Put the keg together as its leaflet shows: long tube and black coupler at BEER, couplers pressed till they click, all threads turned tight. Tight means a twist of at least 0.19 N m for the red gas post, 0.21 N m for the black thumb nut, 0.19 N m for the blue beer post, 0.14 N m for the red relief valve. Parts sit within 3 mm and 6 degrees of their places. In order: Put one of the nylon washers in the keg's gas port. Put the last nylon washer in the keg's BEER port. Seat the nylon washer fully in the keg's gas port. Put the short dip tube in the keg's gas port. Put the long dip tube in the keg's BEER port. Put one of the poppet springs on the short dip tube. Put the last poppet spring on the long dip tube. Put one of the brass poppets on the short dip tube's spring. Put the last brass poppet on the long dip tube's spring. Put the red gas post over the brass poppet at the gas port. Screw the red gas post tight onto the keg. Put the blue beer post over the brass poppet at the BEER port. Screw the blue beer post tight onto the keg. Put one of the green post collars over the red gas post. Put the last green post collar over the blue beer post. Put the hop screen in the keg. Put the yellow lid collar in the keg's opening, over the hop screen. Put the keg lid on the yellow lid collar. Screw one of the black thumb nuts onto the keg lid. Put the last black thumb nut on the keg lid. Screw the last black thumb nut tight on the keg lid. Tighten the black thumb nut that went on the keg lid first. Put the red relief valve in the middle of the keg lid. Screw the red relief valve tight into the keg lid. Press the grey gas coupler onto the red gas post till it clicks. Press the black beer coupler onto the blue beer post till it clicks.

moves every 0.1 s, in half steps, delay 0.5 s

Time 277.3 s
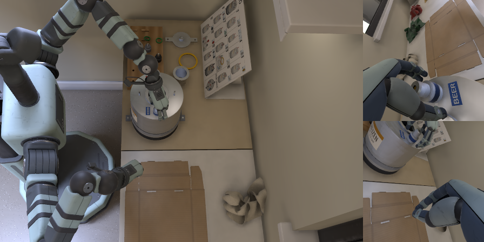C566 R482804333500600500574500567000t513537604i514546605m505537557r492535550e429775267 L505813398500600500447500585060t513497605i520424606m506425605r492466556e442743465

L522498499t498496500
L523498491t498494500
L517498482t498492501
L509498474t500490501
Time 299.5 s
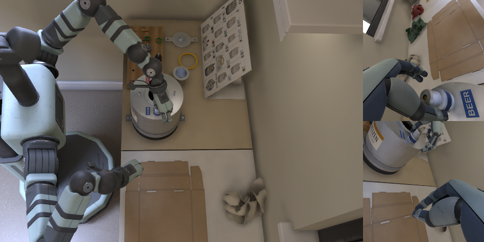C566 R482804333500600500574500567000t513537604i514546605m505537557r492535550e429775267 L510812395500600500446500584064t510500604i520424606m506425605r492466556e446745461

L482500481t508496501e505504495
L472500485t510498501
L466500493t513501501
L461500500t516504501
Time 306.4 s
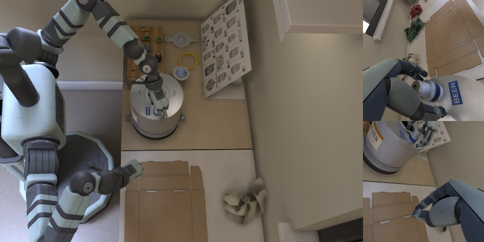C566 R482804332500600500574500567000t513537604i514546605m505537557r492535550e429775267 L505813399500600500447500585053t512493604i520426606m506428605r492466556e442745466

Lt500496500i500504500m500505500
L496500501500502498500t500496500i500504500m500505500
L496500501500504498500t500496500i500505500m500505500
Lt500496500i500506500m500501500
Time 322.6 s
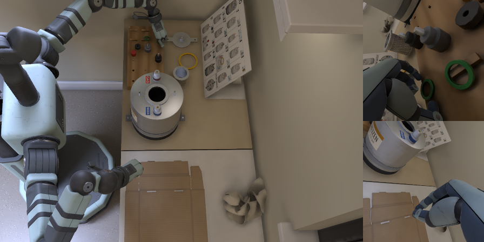C566 R482804333500600500574500567000t513537604i514546605m505537557r492535550e429775267 L505867517520598508462500592029t513489591i513433591m505463562r492466555e434788502

L498500498i501505500
L498500500500502500500i500505501
L498500500500502500500
L498500500500502500500t500499500i500505501
Lt500498500i501505500
L498502500500502502500t500496500i500505500
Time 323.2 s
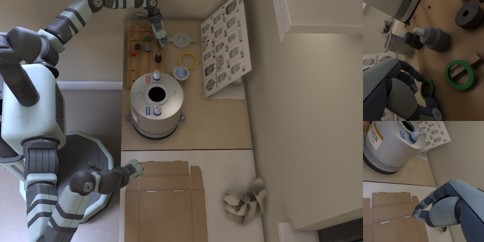C566 R482804333500600500574500567000t513537604i514546605m505537557r492535550e429775267 L505867516520598508462500593022t513484591i514437591m505463562r492466555e434789502

Lt500499499i500501499
L496502501t500497499i500503499m500500498r500500498
Lm500500497
Lt501496499i501505499r500500497
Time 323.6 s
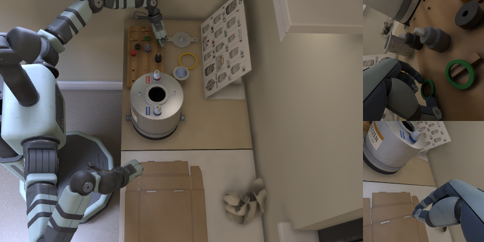C566 R482804333500600500574500567000t513537604i514546605m505537557r492535550e429775267 L505867516520598507464500593018t514483591i514442592m505463562r492466555e435789502

L498492498m500500497
L498484500r500500498
L497470496t500496499i501506498m500500497r500500498
L497458486
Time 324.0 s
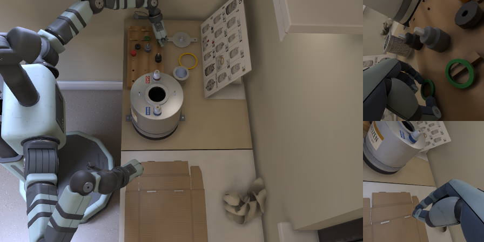C566 R482804333500600500574500567000t513537604i514546605m505537557r492535550e429775267 L505867516519598507465500593016t514482590i514442591m505463561r492466554e435790502

L496450472m500500497r500500498
L495446458502500500500
L495438446t500496498m500500498r500499498
L495432438
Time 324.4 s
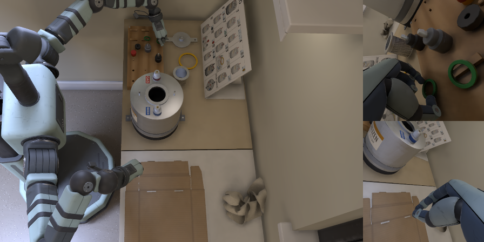C566 R483804333500600500574501567000t513537604i514546605m505537557r492535550e429775267 L505865517519598507464500593016t514481591i514443592m505463558r492466552e435788502

L494428432m500499498r500499498
L493424428
L495422426500498500500
L495424426
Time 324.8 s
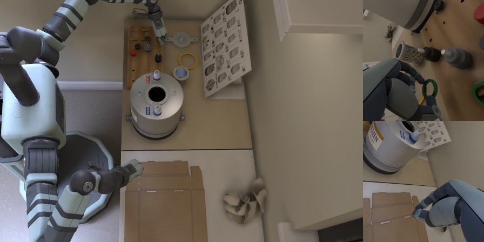C566 R482804333500600500574501567000t513537604i514546605m505537557r492535550e429775267 L505852508520598508464500593016t514481591i514443592m505463555r492466549e431773501

L495424426r500499499
L497422425e479458478
L497422425500500502500e481462477
L495424426
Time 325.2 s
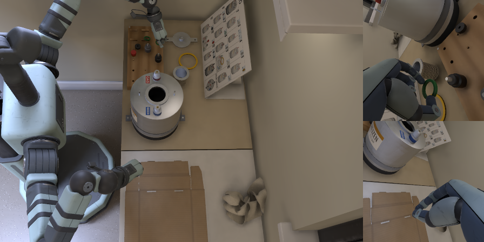C566 R482804333500600500574501567000t513537604i514546605m505537557r492535550e429775267 L505836492520598508464500593016t514481591i514443592m505462553r492465548e426758496

L496428423500498500500
L496432419
L494438413
L495448409
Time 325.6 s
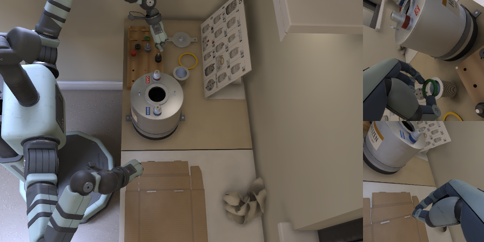C566 R482804333500600500574501567000t513537604i514546605m505537557r492535550e429775267 L504819476519598508463500593016t514481591i514443592m505462553r491464547e421748491

L497466409
L496486411
L496506429
L495522458500500500500
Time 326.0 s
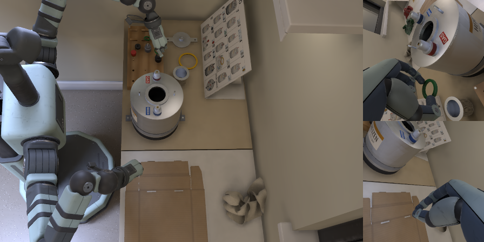C566 R482804333500600500574501567000t513537604i514546605m505537557r492535550e429775267 L504804458519598508462500593016t514481591i514443592m505462553r491464547e418740485

L496522482
hold
hold
hold
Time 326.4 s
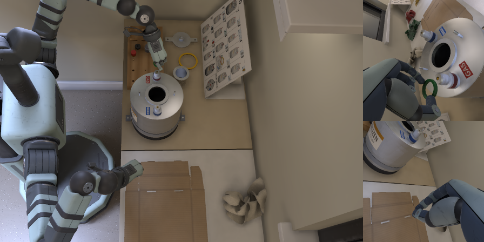C566 R482804333500600500574500567000t513537604i514546605m505537557r492535550e429775267 L504800440519598508463500593016t514481591i514443592m505462553r491464547e419736479

hold
L498500500
hold
hold
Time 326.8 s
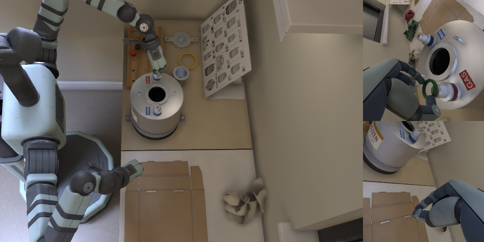C566 R483804333500600500574501567000t513537604i514546605m505537557r492535550e429775267 L504804436519598508462500593016t514481591i514443592m505462553r491464547e421736477

hold
hold
hold
L496500503
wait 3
L498500502498498502500
L498502502497498505500
L499504504495500507500
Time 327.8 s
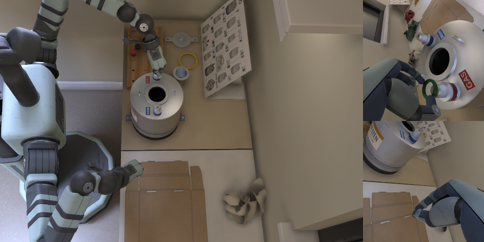C566 R482804333500600500574500567000t513537604i514546605m505537557r492535550e429775267 L504804437519598508462500593016t514481591i514443592m505462553r491464547e421736477

L501504504495500507500
L500504502497500507500
L498504500
L496504501
L496504501
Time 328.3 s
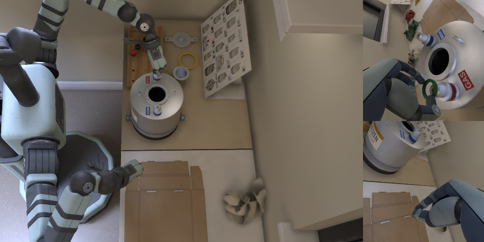C566 R482804333500600500574500567000t513537604i514546605m505537557r492535550e429775267 L504804437516599506462501592016t514481591i514443592m505462553r491464547e422737478

L498504502
L498506502
L498506500
L498508500
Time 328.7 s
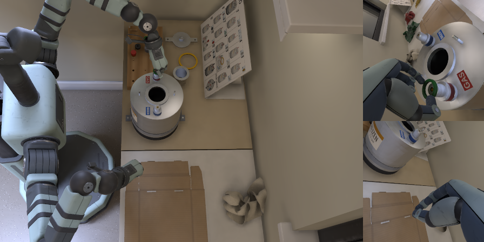C566 R483804333500600500574500567000t513537604i514546605m505537557r492535550e429775267 L504806437513599505462501592016t514481591i514443592m505462553r491464547e424738478

L496510501
L496510501
L498510500
L498508500
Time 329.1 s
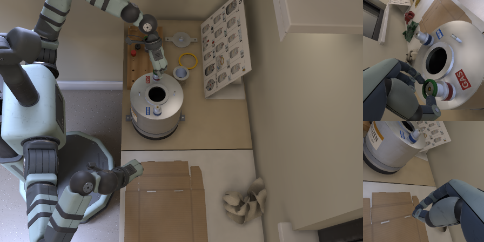C566 R482804333500600500574500567000t513537604i514546605m505537557r492535550e429775267 L504807437513599505462501592016t514481591i514443592m505462553r491464547e424738478

L498508500
L498508500
hold
L496502501
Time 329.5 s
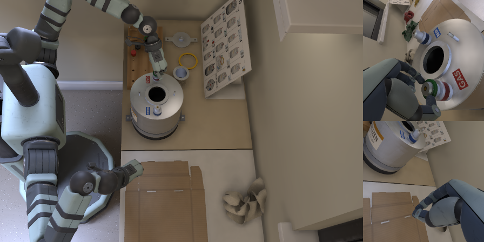C566 R482804333500600500574500567000t513537604i514546605m505537557r492535550e429775267 L504809437513599505462501592016t514481591i514443592m505462553r491464547e425739478

hold
hold
L498498502
L498498502498500500500
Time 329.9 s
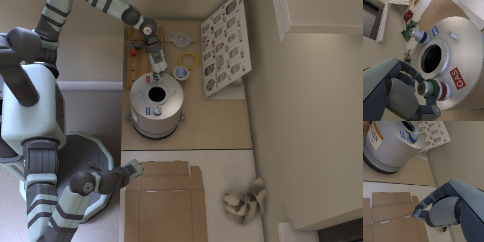C566 R482804333500600500574500567000t513537604i514546605m505537557r492535550e429775267 L504811437513599505462500592016t514481591i514443592m505462553r491464547e426739478

hold
hold
Lt500498499i500503499
Lt501500500i500501500
L498500500500498500500t500501500i500499500
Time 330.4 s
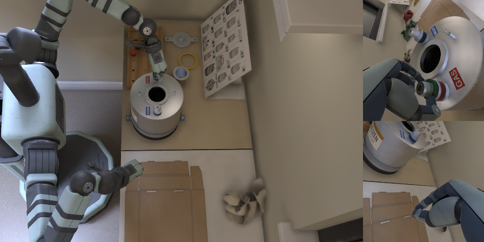C566 R482804333500600500574500567000t513537604i514546605m505537557r492535550e429775267 L504811437513599505462500592016t514481591i514443592m505462553r491464547e426739478

hold
L498498500500498498500t499502500i500498500
L498496500500498498500t499504500i499495500m500501504r500501504
L496486501500498500500t498507500i499492500m500500505r500502505
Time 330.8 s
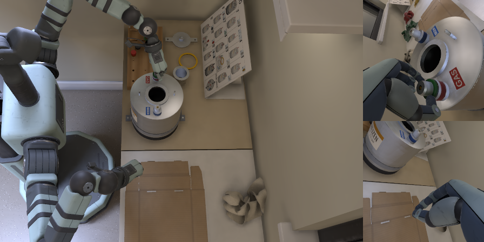C566 R482804333500600500574500567000t513537604i514546605m505537557r492535550e429775267 L504811437513599504462501592016t514481591i514443592m505462553r491464547e426739479

L496474501t498506500i499492500m500500506r500502507
L498468500i499495499m500500505
L498468500m500500504r500500503
L498480500m500501503r500500502
